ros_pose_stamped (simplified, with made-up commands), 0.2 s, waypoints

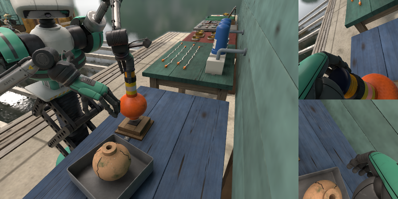R 490 -169 1010, 1 1 -100, 82 57 1, 80, tips 15 -1 124, 21 95 126, 3 94 126, -12 95 121, -27 94 107. L 428 81 1022, 0 1 -100, 50 -87 -1, 56, tips 15 -11 125, 21 -83 126, 4 -81 125, -13 -82 122, -26 -82 111. Base. Camera 868 -473 1335, -45 72 -53, 86 51 -3
right_pose: {position: {x: 0.4903, y: -0.1685, z: 1.0097}, orientation: {x: 0.464, y: 0.886, z: 0.004, w: 0.002}}
right_gripper: {position: 0.0801}
right_thumb: {thumb_x: 0.0150, thumb_y: -0.0008, thumb_z: 0.1242}
right_index: {index_x: 0.0210, index_y: 0.0946, index_z: 0.1257}
right_middle: {middle_x: 0.0035, middle_y: 0.0940, middle_z: 0.1258}
right_ring: {ring_x: -0.0125, ring_y: 0.0948, ring_z: 0.1214}
right_little: {little_x: -0.0272, little_y: 0.0939, little_z: 0.1074}
left_pose: {position: {x: 0.4283, y: 0.0810, z: 1.0217}, orientation: {x: -0.966, y: -0.259, z: -0.002, w: 0.006}}
left_gripper: {position: 0.0557}
left_thumb: {thumb_x: 0.0152, thumb_y: -0.0113, thumb_z: 0.1247}
left_index: {index_x: 0.0207, index_y: -0.0826, index_z: 0.1256}
left_middle: {middle_x: 0.0037, middle_y: -0.0813, middle_z: 0.1251}
left_ring: {ring_x: -0.0126, ring_y: -0.0817, ring_z: 0.1217}
left_little: {little_x: -0.0264, little_y: -0.0823, little_z: 0.1110}
base: {forward: 0.0000, left: 0.0000, turn_left: 0.000}

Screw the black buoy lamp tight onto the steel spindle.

right_pose: {position: {x: 0.4904, y: -0.1682, z: 1.0096}, orientation: {x: 0.464, y: 0.886, z: 0.004, w: 0.002}}
right_thumb: {thumb_x: 0.0151, thumb_y: -0.0008, thumb_z: 0.1242}
right_index: {index_x: 0.0212, index_y: 0.0944, index_z: 0.1256}
right_middle: {middle_x: 0.0035, middle_y: 0.0942, middle_z: 0.1258}
right_ring: {ring_x: -0.0124, ring_y: 0.0940, ring_z: 0.1218}
right_little: {little_x: -0.0275, little_y: 0.0960, little_z: 0.1072}
left_pose: {position: {x: 0.4290, y: 0.0825, z: 1.0203}, orientation: {x: -0.966, y: -0.258, z: 0.001, w: 0.005}}
left_gripper: {position: 0.0477}
left_thumb: {thumb_x: 0.0152, thumb_y: -0.0153, thumb_z: 0.1247}
left_index: {index_x: 0.0207, index_y: -0.0776, index_z: 0.1256}
left_middle: {middle_x: 0.0037, middle_y: -0.0764, middle_z: 0.1251}
left_ring: {ring_x: -0.0126, ring_y: -0.0767, ring_z: 0.1217}
left_little: {little_x: -0.0270, little_y: -0.0857, little_z: 0.1089}
base: {forward: 0.0000, left: -0.0002, turn_left: 0.000}
